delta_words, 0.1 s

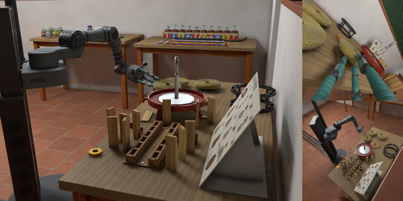R 24 487 1741, 74 16 -66, 11 -99 -11, 36. Base. Camera 556, -1 32 95, 100 2 0

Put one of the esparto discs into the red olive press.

R right 3 up 44 near 20 tipnear 1 cw 2 tipright 1 close 11
